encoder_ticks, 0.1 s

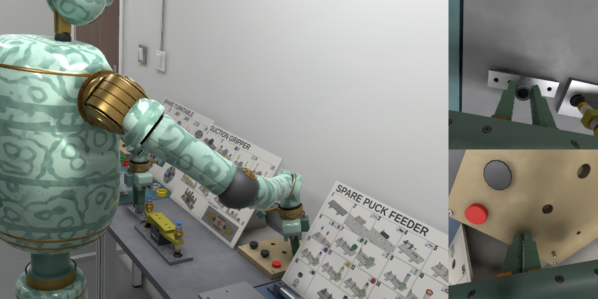R joints 51 35 -59 63 70 -88 102, 553 -353 35, 15 -18 -97, 77 64 0, 5. L joints 72 37 -109 105 83 -76 -91, 371 163 39, 1 -1 -100, -18 -98 0, 23. Torso joints 408. Base. Camera -519 -1181 741, 65 70 -30, 75 -66 7
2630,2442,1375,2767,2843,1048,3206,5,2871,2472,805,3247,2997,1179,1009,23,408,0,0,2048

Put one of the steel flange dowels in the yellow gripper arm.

2634,2451,1379,2787,2854,1029,3218,0,2892,2480,808,3272,3020,1159,1020,13,408,0,0,2048
